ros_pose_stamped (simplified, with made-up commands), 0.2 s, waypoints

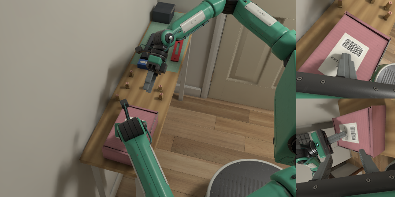R 632 -10 184, 9 80 -60, 0 -60 -80, 61. L 661 126 94, 25 -59 -77, -92 -39 -1, 0. Base. Camera 412 739 975, 19 -65 -74, -96 -28 0
right_pose: {position: {x: 0.6316, y: -0.0104, z: 0.1839}, orientation: {x: -0.893, y: 0.019, z: -0.042, w: 0.448}}
right_gripper: {position: 0.0607}
left_pose: {position: {x: 0.6608, y: 0.1260, z: 0.0940}, orientation: {x: 0.783, y: -0.520, z: 0.286, w: 0.187}}
left_gripper: {position: 0.0000}
base: {forward: 0.0000, left: 0.0000, turn_left: 0.000}

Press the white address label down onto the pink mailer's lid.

right_pose: {position: {x: 0.5577, y: -0.0425, z: 0.2239}, orientation: {x: -0.906, y: 0.018, z: -0.142, w: 0.399}}
right_gripper: {position: 0.0699}
left_pose: {position: {x: 0.6600, y: 0.1216, z: 0.0840}, orientation: {x: 0.783, y: -0.519, z: 0.287, w: 0.189}}
left_gripper: {position: 0.0003}
base: {forward: 0.0000, left: 0.0006, turn_left: 0.000}
